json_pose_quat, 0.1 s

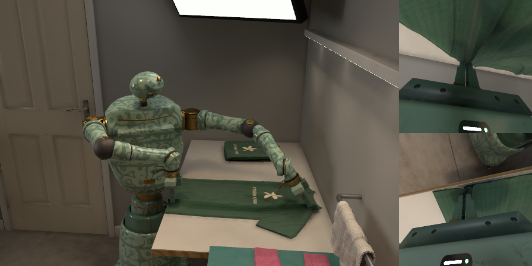R 371 79 852, 0 1 -100, -94 34 1, 5. L 597 642 865, 20 53 -82, -93 36 0, 5. Base. Camera 1886 -192 1708, -91 24 -33, 26 97 -1
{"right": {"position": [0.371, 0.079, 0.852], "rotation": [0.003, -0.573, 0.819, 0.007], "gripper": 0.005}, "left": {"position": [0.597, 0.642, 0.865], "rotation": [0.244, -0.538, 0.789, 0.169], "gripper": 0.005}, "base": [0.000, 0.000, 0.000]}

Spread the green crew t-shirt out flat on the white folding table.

{"right": {"position": [0.364, 0.080, 0.859], "rotation": [0.005, -0.580, 0.814, 0.020], "gripper": 0.000}, "left": {"position": [0.580, 0.648, 0.882], "rotation": [0.247, -0.545, 0.782, 0.175], "gripper": 0.007}}
